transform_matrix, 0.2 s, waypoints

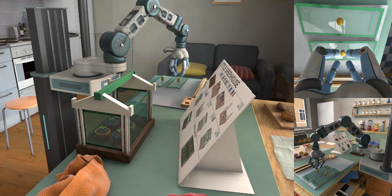R 444 412 874, 0 0 -100, 69 72 0, 34, tips 0 -27 157, 26 0 157, 0 26 157, -26 0 157. Base. Camera 795 -989 1234, -35 87 -35, 93 38 1
matrix: -0.723 0.690 -0.002 0.444 0.690 0.723 0.005 0.412 0.005 0.002 -1.000 0.874; gripper: 0.034; thumb: 0.000 -0.027 0.157; index: 0.026 0.000 0.157; middle: 0.000 0.026 0.157; ring: -0.026 0.000 0.157
base: 0.000 0.000 0.000

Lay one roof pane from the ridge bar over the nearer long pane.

matrix: -0.724 0.690 -0.002 0.445 0.690 0.724 0.005 0.411 0.005 0.002 -1.000 0.863; middle: 0.000 0.027 0.157; ring: -0.027 0.000 0.157
